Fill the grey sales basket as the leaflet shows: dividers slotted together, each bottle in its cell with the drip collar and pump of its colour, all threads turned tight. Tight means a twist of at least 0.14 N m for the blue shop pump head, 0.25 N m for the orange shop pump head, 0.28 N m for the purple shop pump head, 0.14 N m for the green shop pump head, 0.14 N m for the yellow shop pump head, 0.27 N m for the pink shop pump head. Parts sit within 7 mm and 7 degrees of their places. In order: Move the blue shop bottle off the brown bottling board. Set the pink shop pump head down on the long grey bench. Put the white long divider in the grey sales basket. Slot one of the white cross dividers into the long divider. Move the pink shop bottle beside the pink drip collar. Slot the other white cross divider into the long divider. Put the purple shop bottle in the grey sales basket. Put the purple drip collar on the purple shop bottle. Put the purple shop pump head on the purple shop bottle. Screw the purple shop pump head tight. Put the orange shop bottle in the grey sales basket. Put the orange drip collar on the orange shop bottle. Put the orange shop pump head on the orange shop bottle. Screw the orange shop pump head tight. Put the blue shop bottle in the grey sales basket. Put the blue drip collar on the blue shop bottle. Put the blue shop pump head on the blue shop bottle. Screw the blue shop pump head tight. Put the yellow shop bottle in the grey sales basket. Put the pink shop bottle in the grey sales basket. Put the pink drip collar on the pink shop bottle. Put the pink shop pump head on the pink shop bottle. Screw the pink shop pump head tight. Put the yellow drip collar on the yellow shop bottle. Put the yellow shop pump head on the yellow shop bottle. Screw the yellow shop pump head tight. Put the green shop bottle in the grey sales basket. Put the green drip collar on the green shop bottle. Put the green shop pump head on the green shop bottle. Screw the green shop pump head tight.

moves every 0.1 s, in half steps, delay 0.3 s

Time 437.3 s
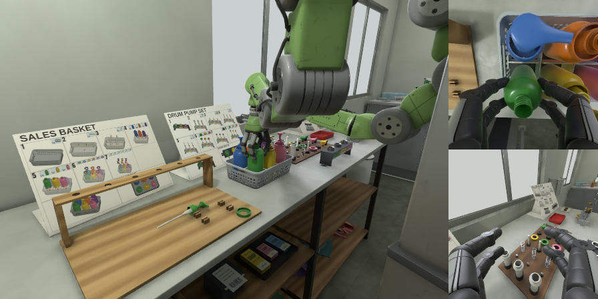C518 R576548534512525596599500488068t518458646i518542646m482542647r482458647e614533411 L529578474500600500572500570043t519529646i518470646m482471646r482530646e532520397

hold
hold
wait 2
L499500496
hold
L499500496
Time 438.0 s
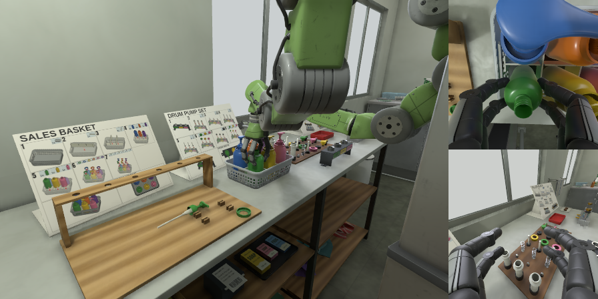C518 R576548534512524596599500488068t518458646i518542646m482542647r482458647e614533411 L530581474500600500572500570043t519529646i518471646m482471646r482530646e532522397

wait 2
Lt499489497i501516496m501516496r501483495
Lt500496499i500506499m500506499r500494499
Lt500501500i500499500m500499500r500501500
Lt500501500i500499500m500499500r500501500
Lt500502500i500498500m500498500r500501500
Lt500502500i500498500m500498500r500502500
Lt500505500i500494500m500494500r500506500
Lt500507500i500493500m500492500r500508500
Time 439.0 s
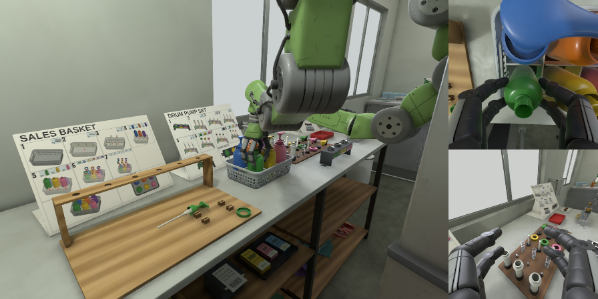C518 R576548534512524596599500488068t518458646i518542646m482542647r482458647e614533411 L529582474500600500572500570047t519532646i518468646m482469646r482532646e532522396

Lm500494500r500506500
Lr500503500
L499494498
L499474498
L501452496
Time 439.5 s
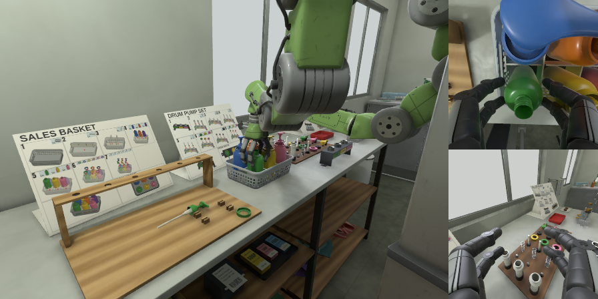C518 R576548534512524596599500488068t518458646i518542646m482542647r482458647e614533411 L529582474500600500572500570061t519539646i518462646m482461646r482539646e532522396

L499434492
L496430482
L488454449
L479482414
L473498397
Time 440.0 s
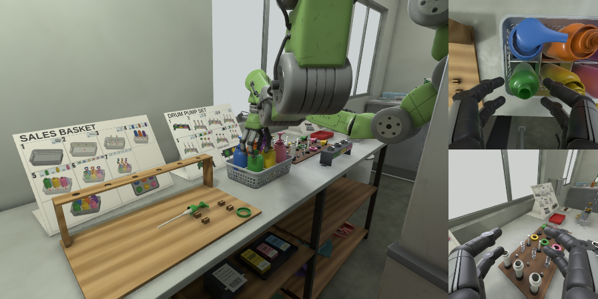C518 R576548534512524596599500488068t518458646i518542646m482542647r482458647e614533411 L529569472500600501572499570062t519539646i518461646m482461646r482539646e532518395

L472504393
L473514395
L475526401496502501500
L477542406
L477556413
